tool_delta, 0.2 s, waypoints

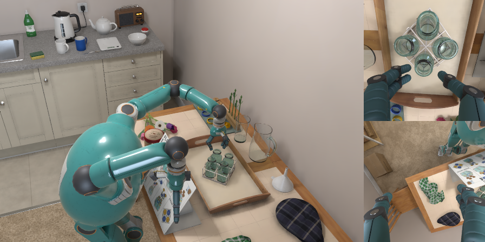R 2 950 833, 0 100 0, -6 0 100, 126, tips 0 -75 146, 12 74 147, -12 74 147. L 226 1290 1520, 4 100 1, -94 4 -34, 53, tips 0 36 145, 12 -34 147, -12 -35 147. Base. Camera 1454, 1 59 80, 100 -2 0

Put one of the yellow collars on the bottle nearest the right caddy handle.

R501501499500500500500 L498500500500500500501t500500500i500500500m500500500 B494513487
